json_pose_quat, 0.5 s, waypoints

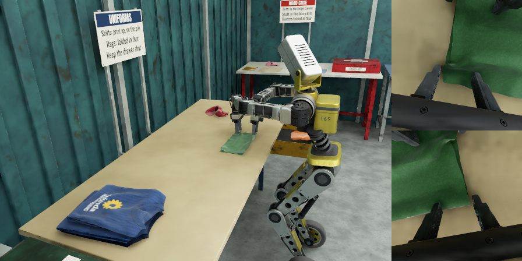R 346 -122 850, 7 3 -100, 1 -100 -3, 52. L 453 -119 848, -7 3 -100, -1 100 3, 52. Base. Camera -102 1711 1620, 40 -84 -37, -91 -41 -5
{"right": {"position": [0.346, -0.122, 0.850], "rotation": [0.013, -0.999, -0.007, -0.033], "gripper": 0.052}, "left": {"position": [0.453, -0.119, 0.848], "rotation": [0.035, 0.005, -0.999, -0.015], "gripper": 0.052}, "base": [0.000, 0.000, 0.000]}

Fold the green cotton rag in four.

{"right": {"position": [0.350, -0.122, 0.843], "rotation": [0.014, -0.999, -0.008, -0.035]}, "left": {"position": [0.454, -0.119, 0.841], "rotation": [0.034, 0.006, -0.999, -0.014]}}
